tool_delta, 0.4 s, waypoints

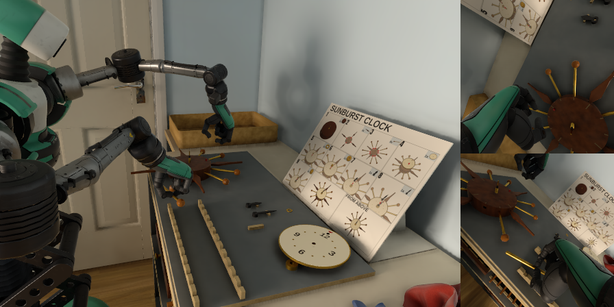R -132 398 742, -3 100 3, 84 1 54, 0, tips 17 36 106, 19 54 108, 7 45 63, -10 43 56, -22 42 51. L -53 331 1031, -52 83 20, -85 -51 -12, 7, tips 17 -31 107, 18 -63 108, 7 -44 74, -10 -40 66, -21 -39 60. Base. Camera 457, 1 34 94, 100 -3 0

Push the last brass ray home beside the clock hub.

R570498502495502562501t501505497i500495497m500500500r500500500l500500500 L499500500501501501501t500500500i500501500m500500499r500500500l500500500 B500500500
